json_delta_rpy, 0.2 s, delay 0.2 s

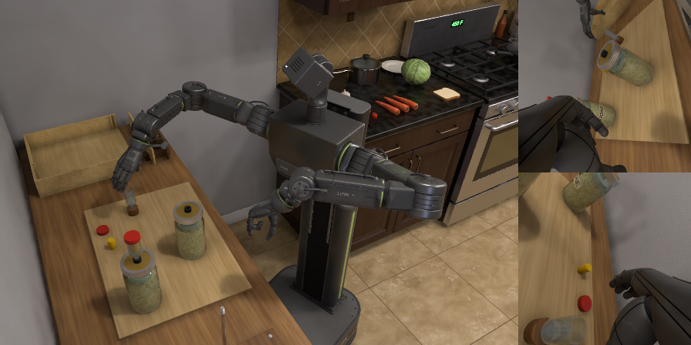R 499 -438 1064, 15 -29 -95, 90 44 0, 81, tips 13 -19 99, 17 98 98, 4 99 100, -11 99 97, -23 94 81. L 471 118 1143, 31 11 -95, -33 94 0, 24, tips 13 -14 104, 13 -65 106, 6 -36 62, -8 -34 55, -18 -33 50. Camera 1142 681 2004, -61 -52 -60, -65 76 1

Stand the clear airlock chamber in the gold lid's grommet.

{"right": {"middle": {"middle_x": -0.5, "middle_y": -3.0, "middle_z": 0.5}}}
